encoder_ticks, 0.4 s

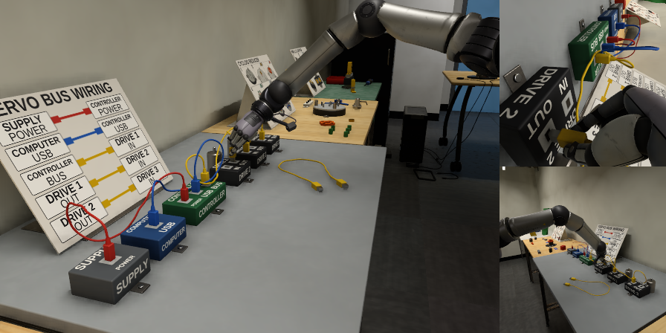R joints 120 52 1 70 -131 30 20, 569 -448 892, 48 -31 -82, 57 82 2, 2, tips 9 29 105, 13 49 106, 6 37 53, -8 36 47. Torso joints 794. Base. Camera 735 638 1209, -18 -93 -31, -98 19 0
3419,2640,2058,2844,558,2385,2276,2,9,29,105,13,49,106,6,37,53,-8,36,47,794,0,0,2048

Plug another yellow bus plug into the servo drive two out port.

3446,2626,2029,2852,549,2393,2295,0,15,54,95,18,24,94,6,37,53,-8,36,47,794,0,0,2048
